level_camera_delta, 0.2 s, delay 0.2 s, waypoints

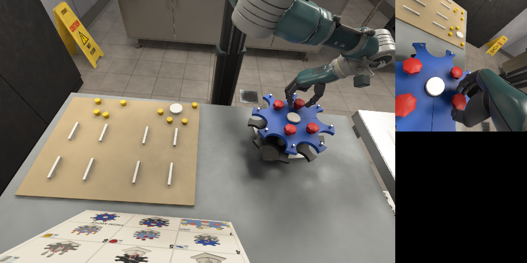R 356 455 462, 8 100 -4, -91 9 41, 36, tips 15 21 124, 24 72 125, 7 72 125, -10 40 66, -21 39 60. Base. Camera 611, 3 81 59, 100 -4 0

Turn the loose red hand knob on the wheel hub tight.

R500500501500502500493t500501500i500491500m499497500r500500500l500500500 B500500500
